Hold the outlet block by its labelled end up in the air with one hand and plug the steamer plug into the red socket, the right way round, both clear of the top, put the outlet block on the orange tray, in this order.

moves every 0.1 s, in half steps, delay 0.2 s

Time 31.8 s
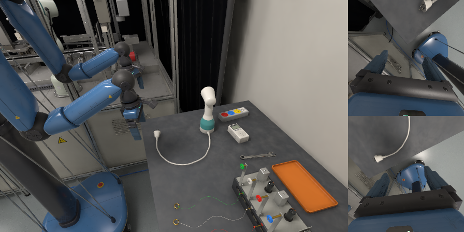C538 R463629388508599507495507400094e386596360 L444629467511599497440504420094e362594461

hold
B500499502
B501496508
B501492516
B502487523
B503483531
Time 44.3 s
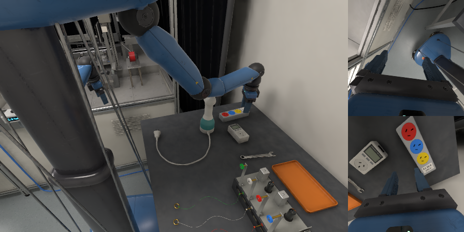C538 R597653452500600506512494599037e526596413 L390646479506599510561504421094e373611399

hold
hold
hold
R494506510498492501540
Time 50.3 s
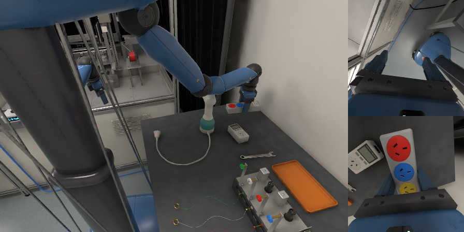C538 R596655455499600505504495600058e526595415 L390646479506599510561504421094e373611399

R491468403509560495500
R473484399507560496500
R455500399506560499500
R441510407507556501500
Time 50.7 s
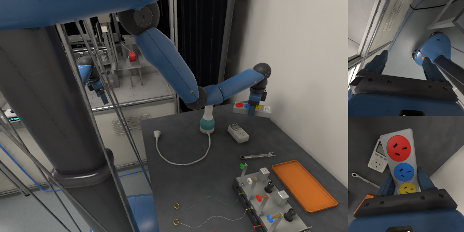C538 R598646435508599511549486586058e519602403 L390646479506599510561504421094e373611399

R428516413505554502500
R421516419505552504500
R413512426505552504500
R408508430505552502500
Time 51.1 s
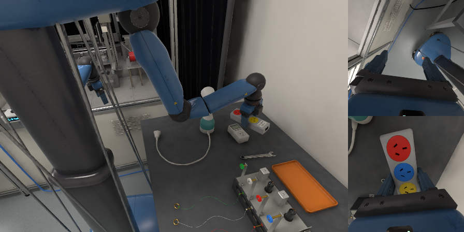C538 R586647414514598512581482555058e501610393 L390646479506599510561504421094e373611399

R410502438505550502500
R415496447505546504500
R433494462504536503500
R455494478501524502500
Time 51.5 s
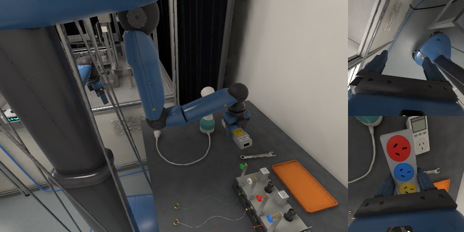C538 R566649399516598511597482518058e479614389 L390646479506599510561504421094e373611399

R477498489501512502500
hold
hold
hold
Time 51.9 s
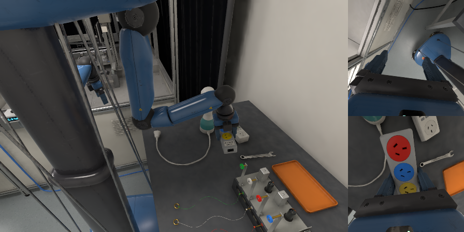C538 R555648393517598509599483498058e468613389 L389646479506599510561504421094e373611399

hold
hold
R499498503
R500498504 B499500499
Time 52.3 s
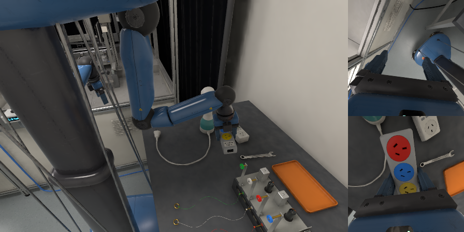C538 R555648393517598509599483498058e468613389 L390646479506599510561504421094e373611399

R499498507 B498500498
R498498510500498500500 B498501497
R497498513 B497501495
R497498517500498500500 B496501494
